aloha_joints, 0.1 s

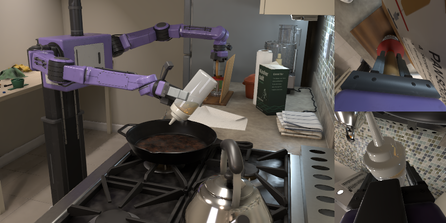R joints 89 28 81 57 -12 46 61, 847 -264 1132, 98 -19 -6, 14 89 -43, 76. L joints 118 52 49 51 -32 -106 -92, 578 533 1059, 0 0 -100, 89 -45 0, 30. Torso joints 781. Base. Camera 1352 -1196 1428, -52 80 -31, 84 54 0
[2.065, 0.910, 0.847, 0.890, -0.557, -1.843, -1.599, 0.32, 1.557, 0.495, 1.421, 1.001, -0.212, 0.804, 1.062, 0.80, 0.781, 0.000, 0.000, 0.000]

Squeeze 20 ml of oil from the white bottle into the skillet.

[2.041, 0.917, 0.882, 0.882, -0.572, -1.855, -1.596, 0.01, 1.506, 0.493, 1.504, 0.995, -0.297, 0.816, 1.227, 0.78, 0.780, 0.000, 0.000, 0.000]
